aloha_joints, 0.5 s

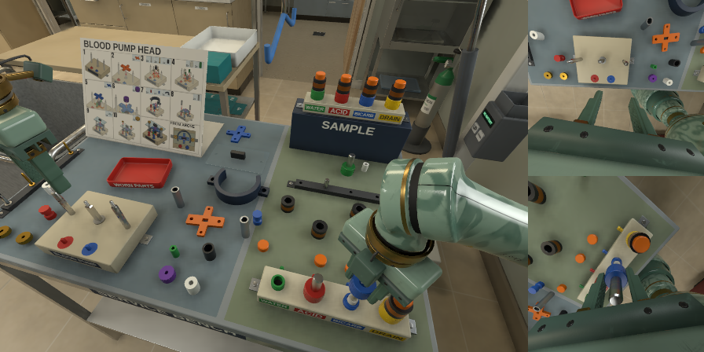R joints 65 36 -63 135 133 -146 -160, 327 -134 965, 1 0 -100, -78 -62 -1, 35. L joints 102 75 -79 117 145 -130 -110, 399 366 1083, 0 0 -100, -35 -94 0, 47. Torso joints 327. Base. Head 5 45. Camera 151 7 1365, 70 6 -71, 9 -100 0
[1.774, 1.306, -1.370, 2.036, 2.538, -2.269, -1.924, 0.43, 1.126, 0.631, -1.104, 2.364, 2.322, -2.551, -2.792, 0.32, 0.327, 0.000, 0.000, 0.000, 0.086, 0.785]

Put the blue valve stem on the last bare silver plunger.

[1.774, 1.306, -1.370, 2.036, 2.538, -2.269, -1.924, 0.43, 1.099, 0.625, -1.108, 2.364, 2.292, -2.552, -2.792, 0.22, 0.327, 0.000, 0.000, 0.000, 0.086, 0.785]
